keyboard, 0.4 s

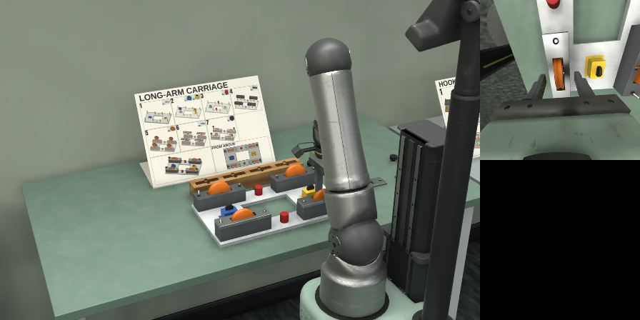R 217 886 1551, 0 100 0, -40 0 92, 56. Base. Camera 959, -1 45 89, 100 3 0

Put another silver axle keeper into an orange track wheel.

> d52 r25 w32 e2 z4
